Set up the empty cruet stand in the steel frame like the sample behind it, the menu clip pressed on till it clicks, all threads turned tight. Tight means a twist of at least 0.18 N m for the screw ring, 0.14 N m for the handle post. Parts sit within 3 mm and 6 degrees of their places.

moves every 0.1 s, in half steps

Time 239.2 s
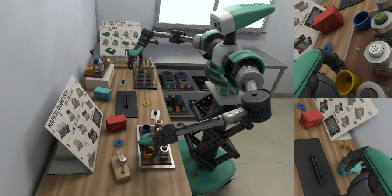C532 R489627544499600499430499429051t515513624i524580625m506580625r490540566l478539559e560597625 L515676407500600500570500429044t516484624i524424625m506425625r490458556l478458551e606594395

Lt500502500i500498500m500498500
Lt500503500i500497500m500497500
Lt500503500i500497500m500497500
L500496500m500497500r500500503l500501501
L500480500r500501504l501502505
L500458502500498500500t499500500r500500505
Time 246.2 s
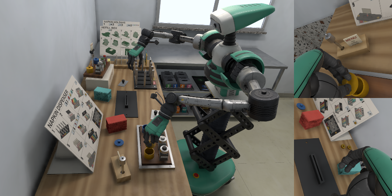C532 R489627544499600499430499429051t515513624i524580625m506580625r490540566l478539559e560597625 L515662407501600500571500570004t515464624i524446625m506443625r490457556l478459551e610592394

L499540496500496500500
L500522502500498500500
hold
hold
hold
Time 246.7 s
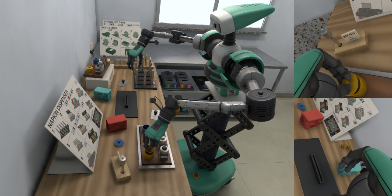C532 R489627544499600499430499429051t515513624i524580625m506580625r490540566l478539559e560597625 L515666407500600500571500571004t515464624i524446625m506444625r490457556l478459551e609593394

L500500502
L500502502500500502500
L500506502
L500510500
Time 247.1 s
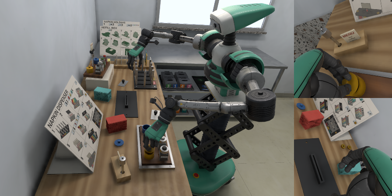C532 R489627544499600499430499429051t515513624i524580625m506580625r490540566l478539559e560597625 L515667408500600500571500571004t515464624i524446625m506443625r490457556l478459551e609593394

L500510500
L500510500
L500510500
L500510500
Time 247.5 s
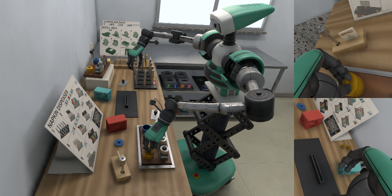C532 R489627544499600499430499429051t515513624i524580625m506580625r490540566l478539559e560597625 L515669408500600500571500571004t515464624i524446625m506443625r490457556l478459551e608593394

L500508500
hold
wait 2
Lt501493498i499504499m500504499
L500498500500502500500t500499500i500501500m500501500
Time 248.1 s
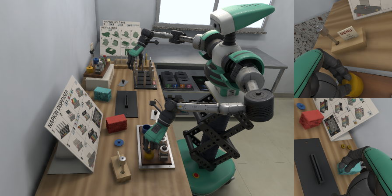C532 R489627544499600499430499429051t515513624i524580625m506580625r490540566l478539559e560597625 L515670408500600500571500571005t515464624i524446626m506443625r490457556l478459551e608593394

Lt500501500i500499500m500499500
Lt500501500i500498500m500498500
Lt500502499m500498499
Lt500502500i500497500m500497500
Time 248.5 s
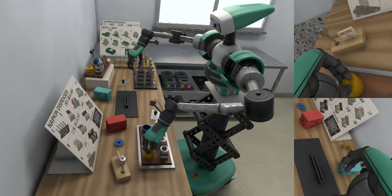C532 R489627544499600499430499429051t515513624i524580625m506580625r490540566l478539559e560597625 L515670408500600500571500570009t515466625i524444626m506441626r490457556l478459551e608593394

Lt500507500i500490500m500493500r500501502l500501502
Lt500501500i500496499m500499500r500502506l501502505
L502484500t500504500i499493500m500495500r500501504l500501504
L500466500t500504500i499495500m500495500r500503504e506490499
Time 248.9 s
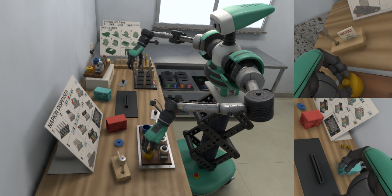C532 R489627544499600499430499429051t515513624i524580625m506580625r490540566l478539559e560597625 L515670408500600500571500570018t515470624i524437625m506437625r490459560l478460554e608593394

L489458508500504500500r500502504l500500502e498486500
L472460516500510500500i500498500
L442484532500522500500
L410504549500534500500r500500502l500500502
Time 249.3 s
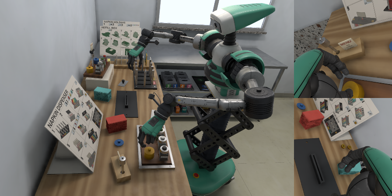C532 R490627544499600499430499429051t515513624i524580625m506580625r490540566l478539559e560597625 L509662411500600500576500565027t515474624i523432626m506432625r490461564l478460557e605591395

L389524560500542500500r500499502
L384530564498546500500e397496546
L391534561498544500500l501500501e402500554
L403536556500538500500e413510556
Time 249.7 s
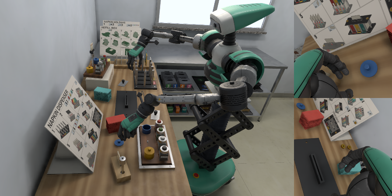C532 R489627544499600499430499429051t515513624i524580625m506580625r490540566l478539559e560597625 L487668423501600499592499538028t515474624i524432626m506432625r490460566l478460559e584590404

L433536539500526502500l501501501e437516545
L466534521500514502500
L489522506501506504500
L498510500500502502500
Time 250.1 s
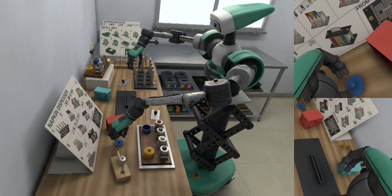C532 R489627544499600499430499429051t515513624i524580625m506580625r490540566l478539559e560597625 L477674428501600499596499527028t515474624i524432626m506432625r490460566l479461560e575593411

hold
hold
L500514502
L500526502t500497500i500504500m500503500
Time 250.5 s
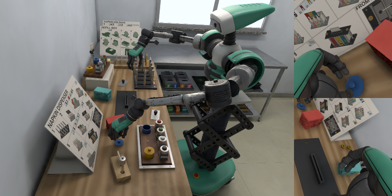C532 R489627544499600499430499429051t515513624i524580625m506580625r490540566l478539559e560597625 L477675428500600499597500526028t515474624i524432626m506432625r490460566l479461560e575593411

L502534500t500495500i500506500m500505500
L500528500t500495500i500506500m500505500
L502520500t500495500i500506500m500505500
L500506500t500496500i500506500m500505500
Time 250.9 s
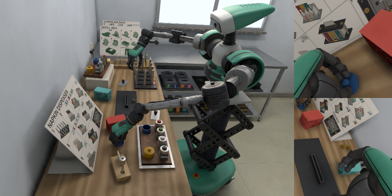C532 R489627544499600499430499429051t515513624i524580625m506580625r490540566l478539559e560597625 L477681428501600499597500526016t515469624i524439626m506437625r490460566l479461560e574596412

Lt500496500i500506500m500505500
Lt500495500i500506500m500505500
Lt501500500i500505500m500505500
Li500501499m500505500
